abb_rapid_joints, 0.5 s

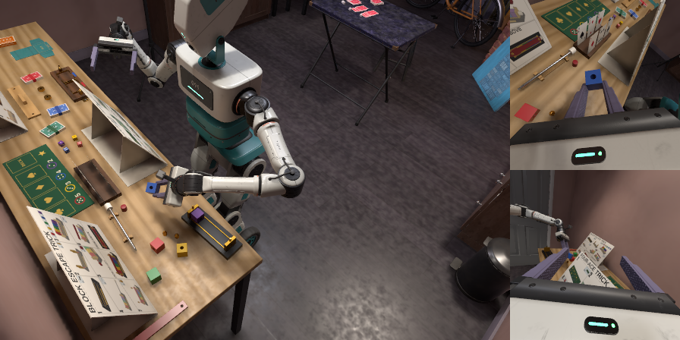R joints 0 37 56 134 -61 83 -29, 339 -266 370, 57 82 -7, 82 -56 13, 128. L joints 77 70 -82 112 -64 54 -10, 443 162 139, 14 -69 -71, -69 -58 43, 35. Torso joints 373. Base. Camera 776 916 1192, -48 -44 -76, -74 67 8
T_ROB_R: MoveAbsJ [0.1,37.0,55.7,133.7,-60.5,83.1,-29.1], vmax, fine, tool0;
T_ROB_R: g_MoveTo 128.0;
T_ROB_L: MoveAbsJ [77.5,70.1,-81.7,112.2,-63.6,54.3,-10.2], vmax, fine, tool0;
T_ROB_L: g_MoveTo 35.2;
Set_torso [372.8];
Set_base [0.0,0.0,0.0];

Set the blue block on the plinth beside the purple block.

T_ROB_R: MoveAbsJ [0.1,37.1,55.8,133.8,-60.5,83.1,-29.0], vmax, fine, tool0;
T_ROB_L: MoveAbsJ [78.8,79.5,-81.8,113.8,-56.7,58.3,20.4], vmax, fine, tool0;
T_ROB_L: g_MoveTo 0.3;
Set_base [0.1,0.1,0.0];
